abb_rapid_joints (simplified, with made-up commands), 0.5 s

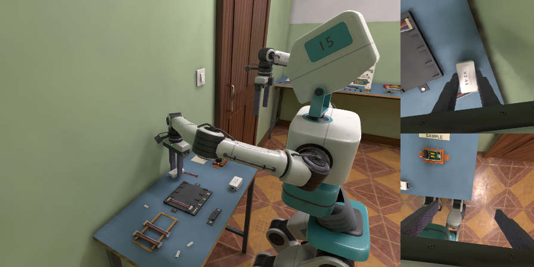R joints 150 43 -110 104 -44 102 -121, 340 -197 270, 0 0 -100, 0 -100 0, 128. L joints 108 28 -113 68 -71 79 -65, 589 205 39, 6 -1 -100, 98 -20 6, 37. Torso joints 225. Base. Camera 27 874 635, 49 -76 -42, -85 -53 -1
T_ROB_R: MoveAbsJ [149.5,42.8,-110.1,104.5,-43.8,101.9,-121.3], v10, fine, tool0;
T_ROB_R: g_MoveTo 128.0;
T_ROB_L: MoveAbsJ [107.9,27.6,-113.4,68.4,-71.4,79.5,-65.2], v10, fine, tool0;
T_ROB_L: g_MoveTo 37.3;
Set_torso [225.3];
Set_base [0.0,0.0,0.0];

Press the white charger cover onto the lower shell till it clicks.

T_ROB_R: MoveAbsJ [149.6,42.8,-110.1,104.3,-43.8,102.0,-121.3], v10, fine, tool0;
T_ROB_L: MoveAbsJ [113.6,22.9,-116.6,71.7,-65.1,79.9,-21.0], v150, fine, tool0;
T_ROB_L: g_MoveTo 28.0;
Set_torso [224.2];
Set_base [0.0,-0.1,0.0];
